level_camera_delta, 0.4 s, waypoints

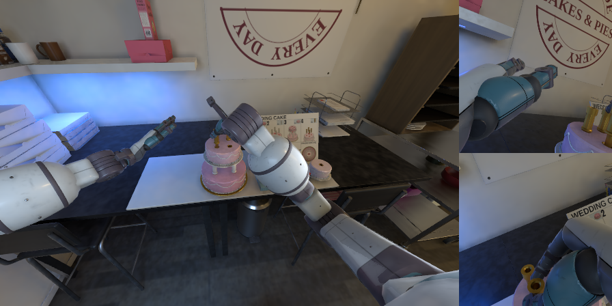R -54 319 554, -60 70 39, 51 -3 86, 6, tips 22 41 153, 24 78 154, 9 56 79. L -226 376 540, 81 48 33, 8 46 -89, 58, tips 88 -109 107, 46 -181 114, 8 -193 122. Base. Head -18 37. Camera 1473, 0 61 79, 100 0 0

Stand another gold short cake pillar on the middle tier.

R500520499500500500494t502514496i502487496m500498501 L500500500500500500499t500501501m500499498 B500500500 E505500
